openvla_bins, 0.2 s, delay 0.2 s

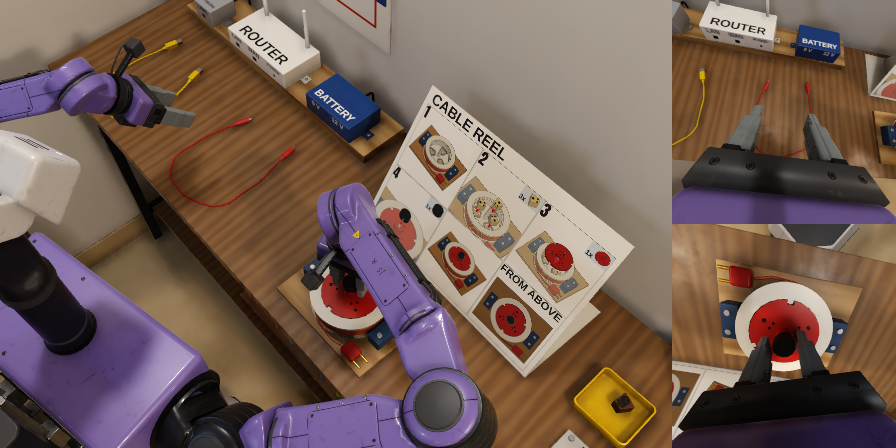R 26 99 1143, 4 55 83, -87 -38 30, 37. L -294 -213 1233, 57 2 82, 63 63 -46, 59. Camera 1089, -4 -55 -83

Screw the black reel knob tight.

128 128 128 130 153 166 0 128 128 128 128 128 128 159
